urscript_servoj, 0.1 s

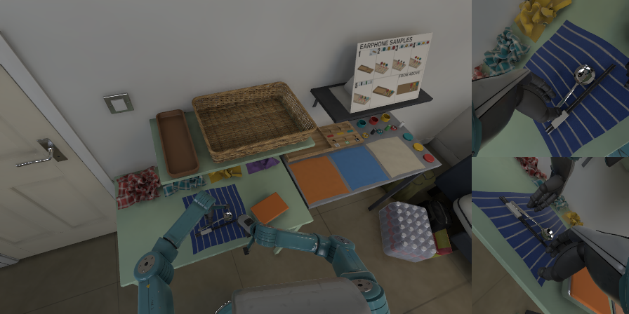R joints 39 31 -61 117 12 -80 54, 448 -91 51, 0 -1 -100, 98 21 0, 36, tips 15 21 124, 21 72 125, 4 72 126. L joints 69 9 -73 64 51 -81 50, 539 41 49, -44 2 -90, -90 4 44, 24, tips 15 -27 124, 21 -66 125, 4 -66 125. Torso joints 279. Base. Camera 156 110 1095, 53 -23 -81, -32 -95 6
servoj([0.6790, 0.5389, -1.0641, 2.0344, 0.2081, -1.3964, 0.9458]) # right
rq_move(160) # right
set_thumb([0.015, 0.021, 0.124]) # right
set_index([0.021, 0.072, 0.125]) # right
set_middle([0.004, 0.072, 0.126]) # right
servoj([1.2064, 0.1548, -1.2676, 1.1231, 0.8845, -1.4069, 0.8739]) # left
rq_move(192) # left
set_thumb([0.015, -0.027, 0.124]) # left
set_index([0.021, -0.066, 0.125]) # left
set_middle([0.004, -0.066, 0.125]) # left
set_torso([0.279])
set_base([0.000, 0.000, 0.0000])

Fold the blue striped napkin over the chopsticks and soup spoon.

servoj([0.6767, 0.5290, -1.0662, 2.0297, 0.1974, -1.4034, 0.9539]) # right
rq_move(159) # right
set_index([0.021, 0.071, 0.125]) # right
servoj([1.1938, 0.2024, -1.2781, 1.2306, 0.8393, -1.4018, 0.9243]) # left
rq_move(188) # left
set_index([0.021, -0.067, 0.125]) # left
set_middle([0.004, -0.068, 0.125]) # left
